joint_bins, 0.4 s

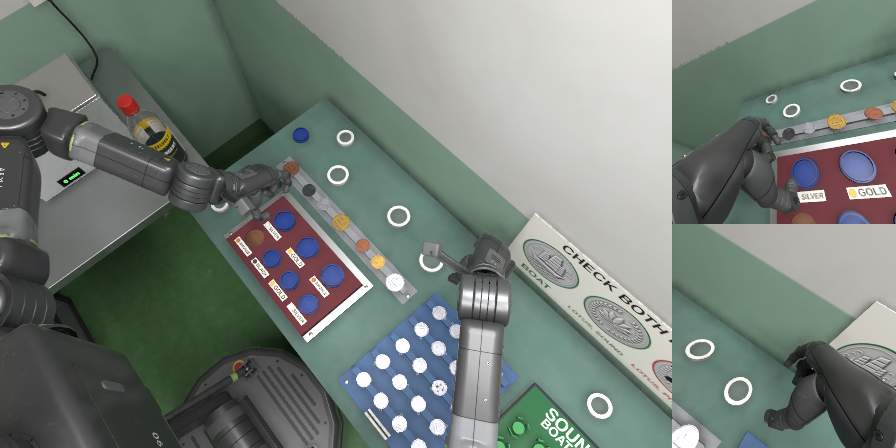R joints 72 29 -68 72 60 -56 37, 644 -112 82, -4 24 -97, 99 16 0, 48, tips 15 4 124, 15 90 124, 6 43 74, -10 40 66, -21 39 59. L joints 96 66 -115 125 37 -56 100, 449 247 65, 6 -24 -97, -96 -28 0, 36, tips 16 -12 112, 15 -82 113, 6 -43 74, -10 -40 66, -21 -39 60. Torso joints 279. Base. Camera 337 -203 911, 19 35 -92, 76 -64 -9

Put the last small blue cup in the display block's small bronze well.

128 128 128 128 128 128 128 126 128 128 128 128 128 128 128 128 128 128 128 128 128 128 128 133 120 126 70 158 155 100 94 128 128 128 128 128 128 128 128 128 128 128 128 128 128 128 128 128 128 128
